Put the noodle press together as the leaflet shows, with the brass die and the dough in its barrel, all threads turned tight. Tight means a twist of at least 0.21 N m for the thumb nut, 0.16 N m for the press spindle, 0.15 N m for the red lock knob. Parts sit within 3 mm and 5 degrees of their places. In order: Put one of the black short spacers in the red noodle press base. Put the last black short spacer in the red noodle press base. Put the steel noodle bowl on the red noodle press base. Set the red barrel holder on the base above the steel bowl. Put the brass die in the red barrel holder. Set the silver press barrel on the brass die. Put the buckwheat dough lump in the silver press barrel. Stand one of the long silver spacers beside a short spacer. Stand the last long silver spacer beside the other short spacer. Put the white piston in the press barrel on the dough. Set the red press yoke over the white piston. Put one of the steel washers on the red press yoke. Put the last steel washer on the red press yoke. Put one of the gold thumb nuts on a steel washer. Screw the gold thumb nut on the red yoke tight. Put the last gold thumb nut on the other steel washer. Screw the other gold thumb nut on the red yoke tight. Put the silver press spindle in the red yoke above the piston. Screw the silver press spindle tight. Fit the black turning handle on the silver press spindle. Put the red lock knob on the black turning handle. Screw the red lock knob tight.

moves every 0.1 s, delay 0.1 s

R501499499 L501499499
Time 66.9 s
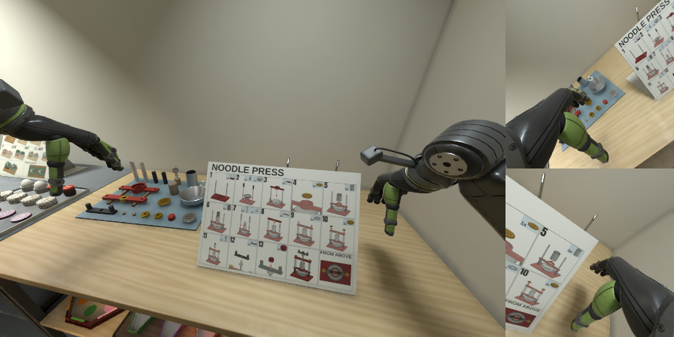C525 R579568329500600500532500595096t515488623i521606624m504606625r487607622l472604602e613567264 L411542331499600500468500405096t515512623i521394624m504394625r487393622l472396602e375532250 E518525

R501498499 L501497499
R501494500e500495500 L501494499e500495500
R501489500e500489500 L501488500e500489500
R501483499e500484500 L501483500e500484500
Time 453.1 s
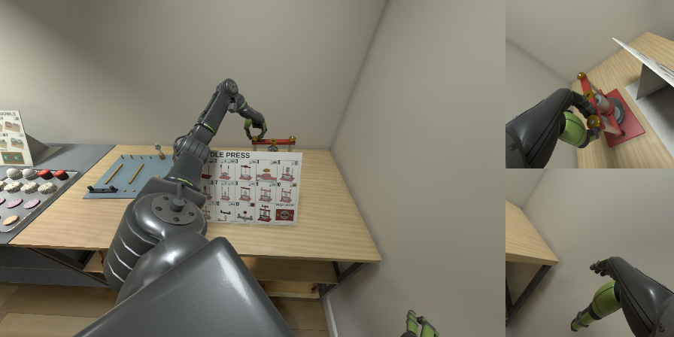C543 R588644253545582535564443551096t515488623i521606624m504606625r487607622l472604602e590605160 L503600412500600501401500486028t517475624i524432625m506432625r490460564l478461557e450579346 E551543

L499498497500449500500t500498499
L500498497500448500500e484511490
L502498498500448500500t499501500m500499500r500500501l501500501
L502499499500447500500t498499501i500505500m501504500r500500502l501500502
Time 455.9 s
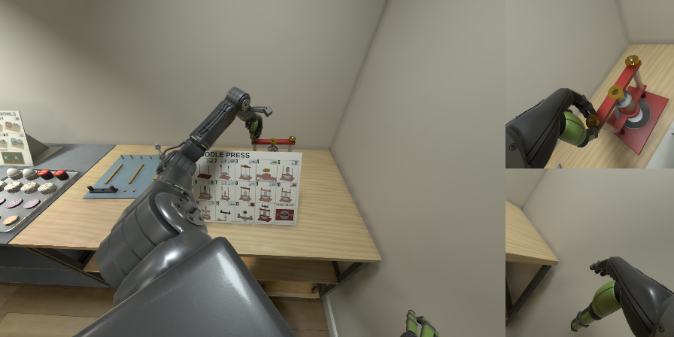C543 R588644253546582535564443551096t515488623i521606624m504606625r487607622l472604602e591605161 L503600412499600500438499421021t517469623i523434625m506433625r490460564l478461558e444583342 E551543

L501498499500553499500t498487496i499508498r500500497l501499498
L501498499500551499500l501499498
L501498499500546499500i499506499r500500497l500500498
L501497499501528499500m500506498l500500498
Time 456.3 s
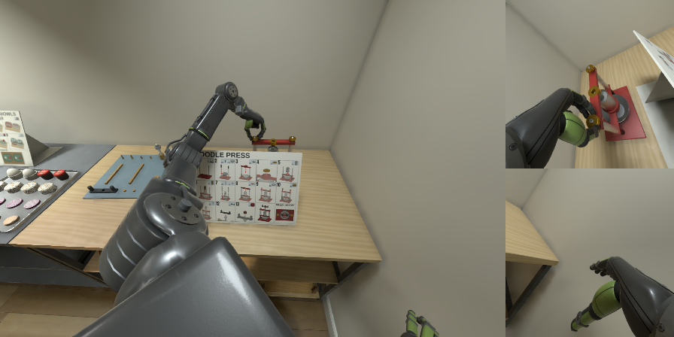C543 R588644253546582535564443551096t515488623i521606624m504606625r487607622l472604602e591605160 L503600412500600500401500487020t518470624i523435625m506435624r490460561l479460555e455576348 E551543

L501497498501510500500r500499497l500500498
Lt497485495l500499498
L501498499500500500500
Lr500499499l500499499
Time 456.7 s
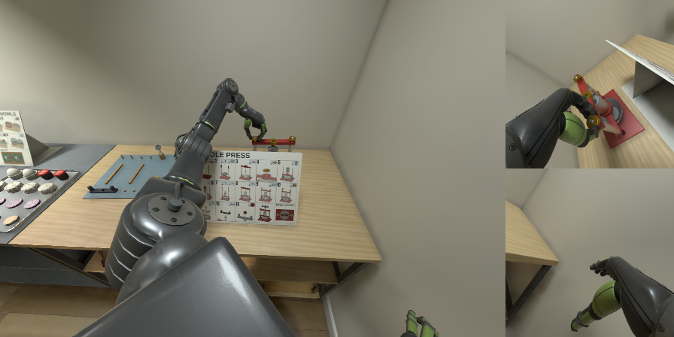C543 R588644253546582535564443551096t515488623i521606624m504606625r487607622l472604602e591605160 L503600412500600501400500504020t517471624i523436625m506435625r490459557l478459552e457574349 E551543

hold
L500499499
Lt497485495i500505498r500499499
hold
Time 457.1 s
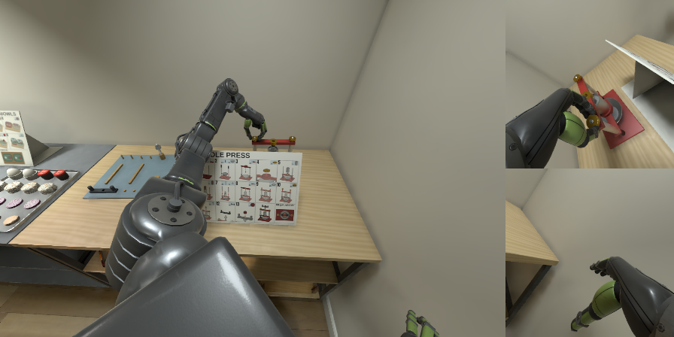C543 R588644253545582535564443551096t515488623i521606624m504606625r487607622l472604602e591605160 L503600412500600501400500504020t517471624i523436625m506435625r490458557l478459552e457575349 E551543

hold
L500498499500481500500t497487497i499504499m500505499r500499499
L501498499500461500500t499495499i500502500m500502500
L500498498500452500500t501501500i500499500m500499500r500501500
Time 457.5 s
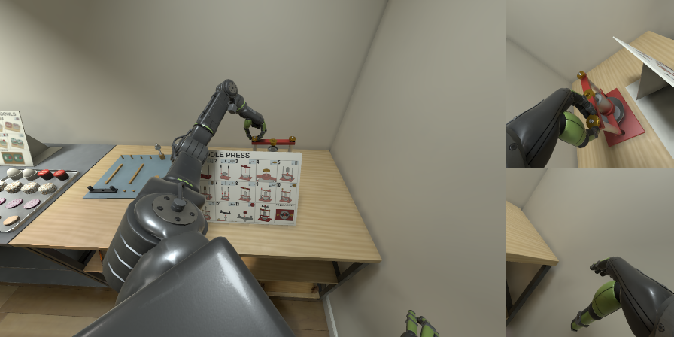C543 R588644253545582535564443551096t515488623i521606624m504606625r487607622l472604602e591605161 L503600412499600500405500468022t515472624i524436625m506434625r490457556l478459551e450579346 E551543

L500498498500449500500t502502500i500497500m500498500r500501501e478519485
L500499498500447500500t501502500m500498500e493520489
L500499499500446500500
L501499498500445501500t499498500m500501500r500502509l501502508
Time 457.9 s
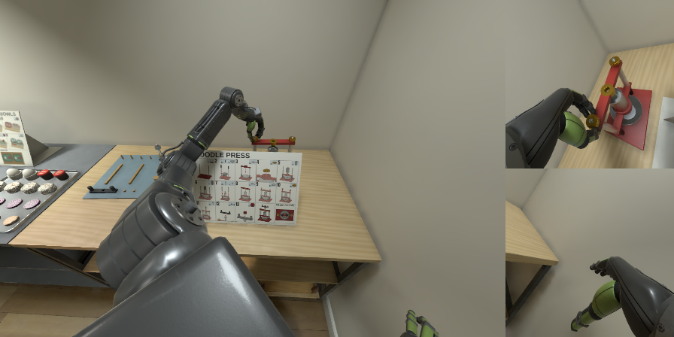C543 R588644253545582535564443551096t515488623i521606624m504606625r487607622l472604602e591605160 L503600412499600500448500414026t516474624i524433625m506432625r490458557l478459551e444586342 E551543

L501498498500445501500t500491499i499503500m500505499r500501507l501502507
Lt500485497i499507499m500508498r500500502l500501502
L500498499501514500500t501485495i499508498m500508497r500500497l500500498
L498499499500545500500t503484495i499508498m500509497r500500497
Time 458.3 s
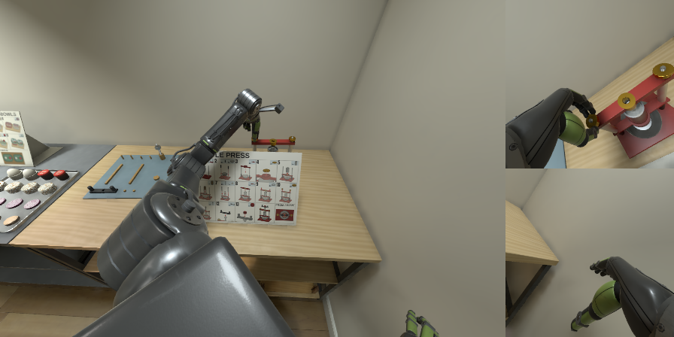C543 R588644253545582535564443551096t515488623i521606624m504606625r487607622l472604602e590605161 L503600412499600500482500402021t514470624i524435625m506434625r490459561l478460556e447587342 E551543

L498498498500554500500r500500497l501499498
L499498499501555500500l501499498e497492503
L500498499501554500500i498509498r500499497l501499498
L501498499500553499500t500491498i499505499m500504499r500500499
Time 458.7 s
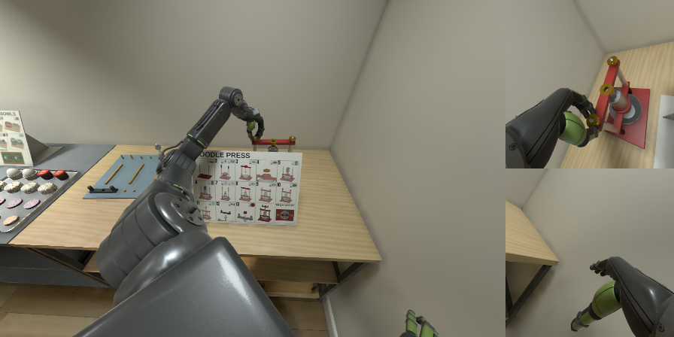C543 R588644253545582535564443551096t515488623i521606624m504606625r487607622l472604602e591605160 L503600412499600501416499445021t517470624i524434625m506435625r491459558l479460554e445583343 E551543

L501498499500550499500t499499500i500501500m500499500r500500501l500501501
L501498498501540499500t499501500i500498500m500497500l500501502
L500498498501505500500t499502500i500496500m500496500
L500499498500470501500
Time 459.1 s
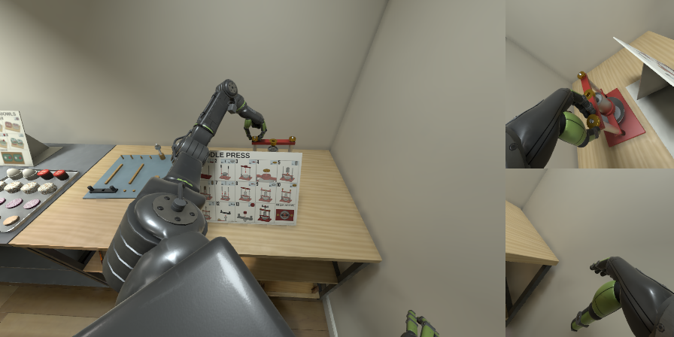C543 R588644253545582535564443551096t515488623i521606624m504606625r487607622l472604602e590605160 L503600412500600501401500489027t516474624i524432625m506432625r491459559l479460555e453578347 E551543

L498499498500453500500i500499500m500499500
L499498497500448500500t501499499e475514486
L501498497500447500500t500500499r500500501l500500501
L502498499500447500500t499500500i500501500r500501504l500501504
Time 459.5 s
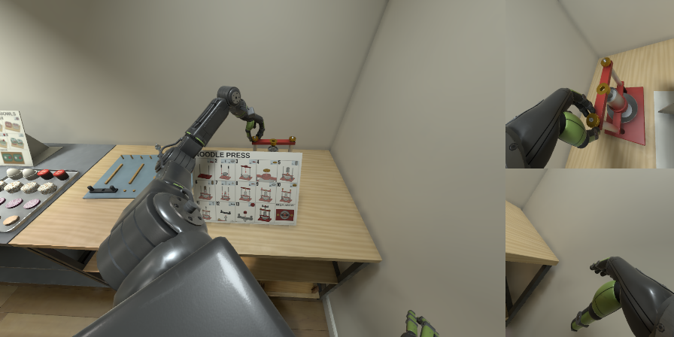C543 R588644253545582535564443551096t515488623i521606624m504606625r487607622l472604602e591605161 L503600412499600500442499418027t516473624i524431625m506430625r491459560l479460555e443583342 E551543

L502498499500447500500t499498501i500505500r499501506l500501505
L501499499500446500500l500500503
L501499499500474500500t500501500i500501500
L500498498500518500500t500495498i499502499m500504499r500499500
